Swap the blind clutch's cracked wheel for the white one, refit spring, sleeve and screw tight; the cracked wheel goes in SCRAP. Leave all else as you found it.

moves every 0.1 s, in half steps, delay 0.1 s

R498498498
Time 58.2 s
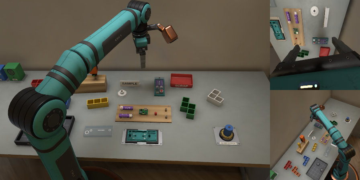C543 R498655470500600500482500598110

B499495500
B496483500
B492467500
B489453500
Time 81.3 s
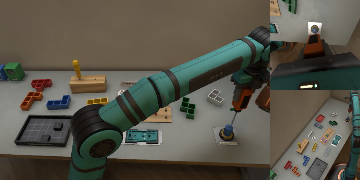C543 R591652398499600501597500523042

hold
R494504500
R490512503
R490518503
R494516500
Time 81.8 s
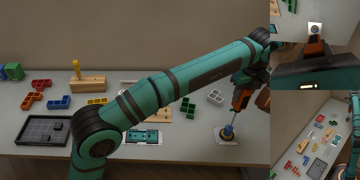C543 R590653398499600501597500523042

R496514498
R498512498
R498512498
R498514498
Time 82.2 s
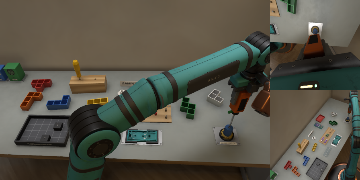C543 R590656399500600501597500523042

hold
hold
hold
hold
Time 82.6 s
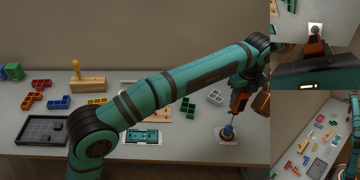C543 R589656399500600501597499523042

hold
hold
hold
hold
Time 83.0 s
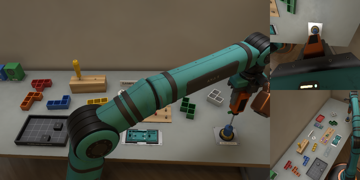C543 R590657399500600501597500523042

hold
hold
hold
hold
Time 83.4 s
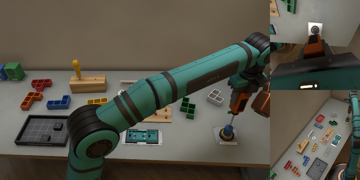C543 R590657399500600501597500523042

hold
hold
R500512500
hold
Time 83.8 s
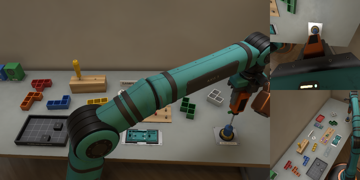C543 R589656399500600501597500523042

hold
hold
R498512498
hold
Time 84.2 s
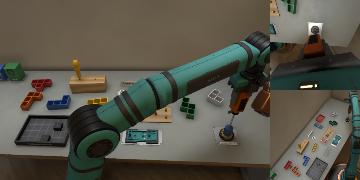C543 R590656399500600501597500523042

hold
hold
hold
R500512500
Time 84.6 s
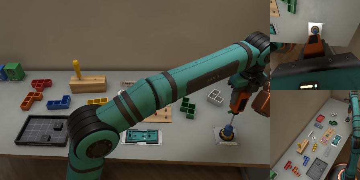C543 R590656399500600502597500523042

hold
hold
hold
hold
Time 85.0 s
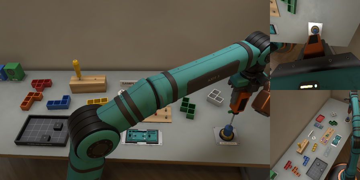C543 R590656399500600501597500523042

hold
hold
hold
hold
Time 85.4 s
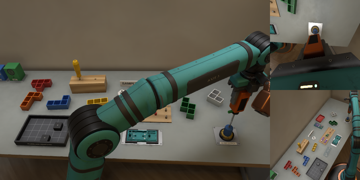C543 R590656399500600501597500523042

hold
hold
hold
hold
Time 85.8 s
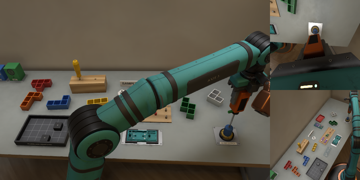C543 R590656399500600501597500523042

hold
hold
hold
hold
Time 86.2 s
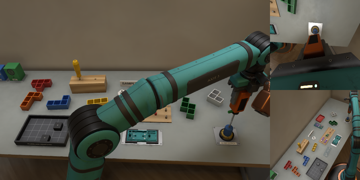C543 R590656399500600501597500523042

hold
hold
hold
hold
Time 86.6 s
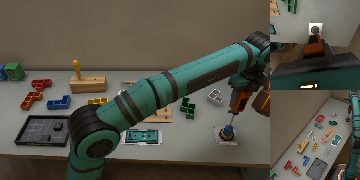C543 R590656399500600501597500523042

hold
hold
hold
hold
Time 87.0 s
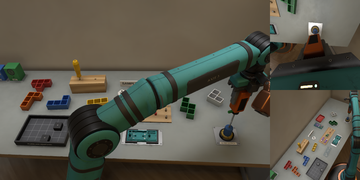C543 R590656399500600501597500523042

hold
hold
hold
hold
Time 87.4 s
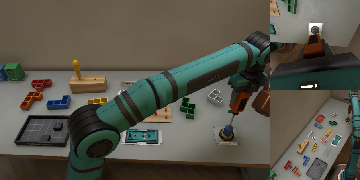C543 R590656399500600501597500523042

hold
hold
hold
hold
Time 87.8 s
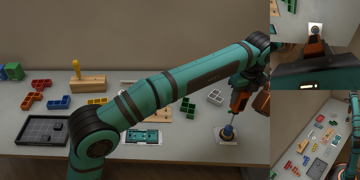C543 R590656399500600501597500523042

hold
hold
hold
R498492498
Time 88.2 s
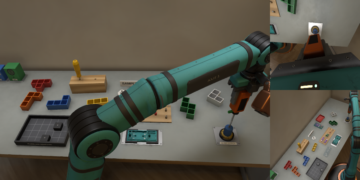C543 R590656399500600501597500523042

R498472500
R490452503500498500500
R475440510500496498500
R448452524500488498500
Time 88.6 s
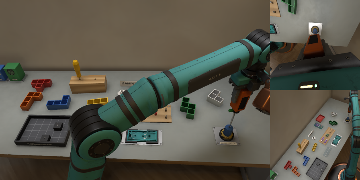C543 R590653399499600501597501524042

R423472540500482500500
R398486554502476500500
R386492561502472500500
R381492565500470500500
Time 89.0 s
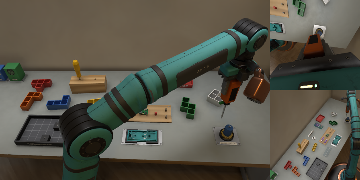C543 R578648405500600501595500532042

R381492565500470500500
R381492565500470500500
R379492565502470502500
R379492565500470502500
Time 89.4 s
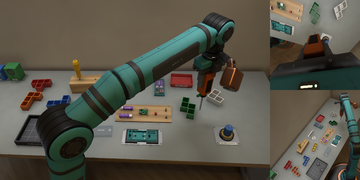C543 R558647417500600501587500549042

R379492565500470502500
R379494565500470500500
R379492565502470500500
R379492565502470500500
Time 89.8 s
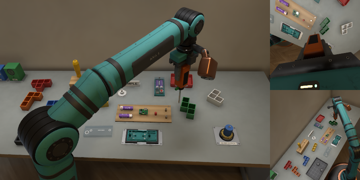C543 R537647428499600500577500564042

R379492567502470502500
R379492567500470502500
R379494567500470502500
R379492565500470500500
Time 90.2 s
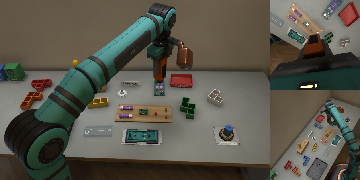C543 R516646440499600500564500577042

R379492565502470500500
R379492565502470502500
R379492567502470502500
R379492567500470502500
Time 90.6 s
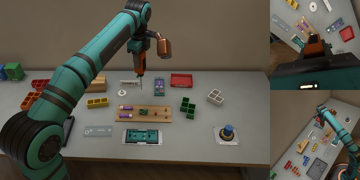C543 R495646451500600500549500587042

R379492567500470502500
R379492567500470502500
R379494567502470502500
R379494567502470502500
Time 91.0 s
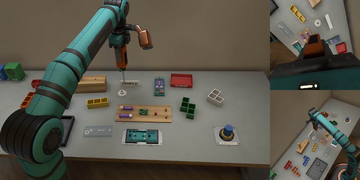C543 R474645463499600500533501595042

R379494565502470502500
R379492565500470500500
R383494565500470500500
R394496558500474500500
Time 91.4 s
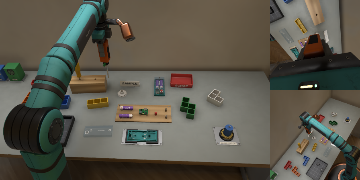C543 R453645474499600500515500599042

R413498549502478502500
R440510533502486502500
R465520519500492502500
R482518507
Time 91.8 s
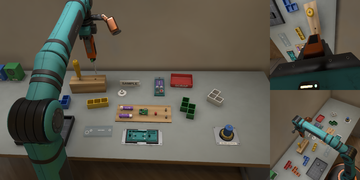C543 R438645483499600500501500600042

hold
hold
hold
R500510496
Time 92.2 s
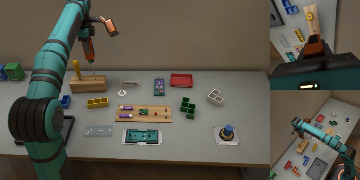C543 R435648484498600499500501600042

R502524496
R502530494
R500528496
R498526496
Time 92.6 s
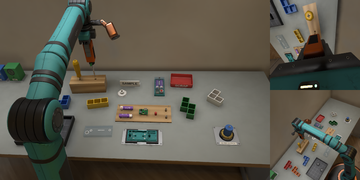C543 R436653484498600499500501600042

R498528498
R498540496
R500550498
R500556496
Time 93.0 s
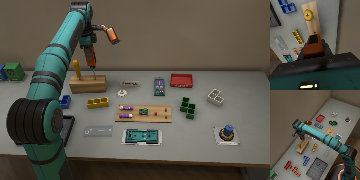C543 R436659484498600499500501600042

R500554498
R498544496
R498530498
R498514498
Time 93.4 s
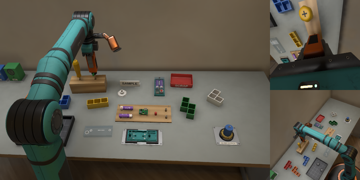C543 R436669484498600499500501600042

R498504498
hold
hold
hold
R500496498502500500530
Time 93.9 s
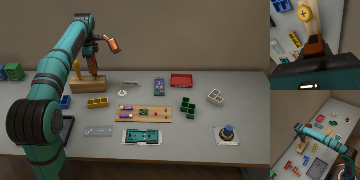C543 R436671484498600499500501600042

hold
hold
hold
R498494498
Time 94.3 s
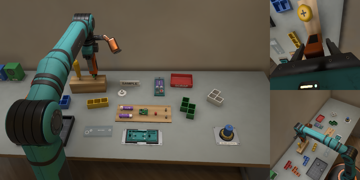C543 R436670484498600500500500600072

R498472496
R498442496
R498408496
R498390496
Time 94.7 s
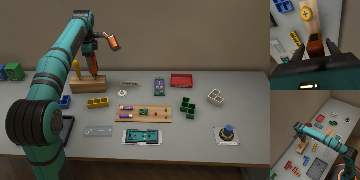C543 R436665484498600500500500600072

R497400486
R498422470502500500500
R498454440506500500500
R499478412510500499500
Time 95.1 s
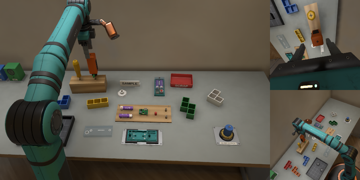C543 R436649481499600501500499600072

R500496390512500499500
R499510384514500499509
R499534402516500499500
R496562426516498499513
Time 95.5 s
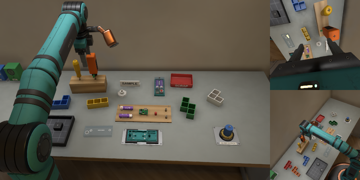C543 R436649463499600508500492600081

R497594458516498499500
R499616482516500499511
R500624496516500499500
R500618500514500499506
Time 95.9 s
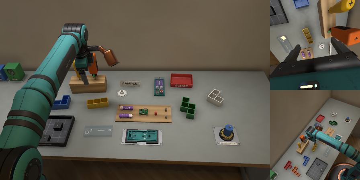C543 R436666457499598518499482598103

R498598500512500499500
R498578500510500499500
R498556502
R498542504
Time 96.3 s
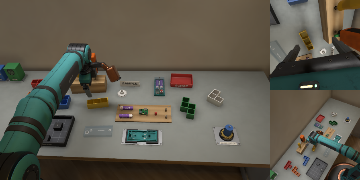C543 R436683457499597525499475597109

R499528512
R499518518
R498508522
R498502522
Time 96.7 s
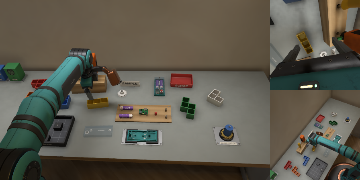C543 R436688459499597525499475597109

R497498516
hold
hold
hold
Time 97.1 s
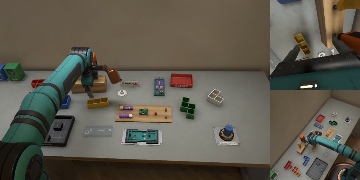C543 R436689462499597525499475597109

hold
R499486486
R502476474
R511464465
R528464466500500500495
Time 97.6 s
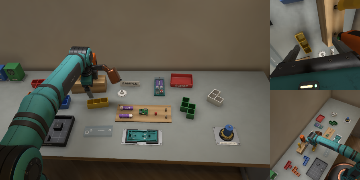C543 R436686460499597525499475597109

R558476466498500498500
R587488459496500498496
R611496452494500498500
R624498447494500500495
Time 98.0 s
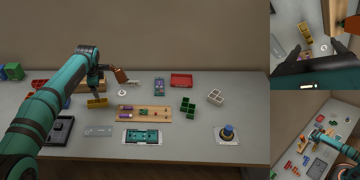C543 R447683454500597524499476597101

R630500446494502498500
R632502446494502498496
R632502444494500498500
R632500444494500498495
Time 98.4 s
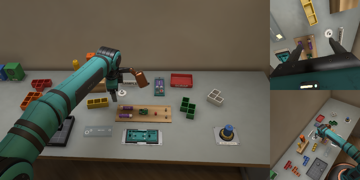C543 R470683445499598520499480598092

R632500444494500498500
R632500444492500499496
R632500446492500499500
R632502446492500497495
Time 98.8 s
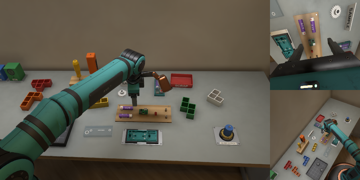C543 R493684436499599517499483599083

R632500446492502497500
R632500444492502497496
R632502444492500499500
R632502444494500498495
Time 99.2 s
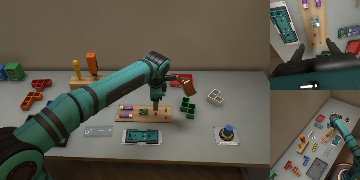C543 R516684427500599512499488599074

R634502446494500498500
R634500446494500498496
R632500446492500499500
R632500444492500499495
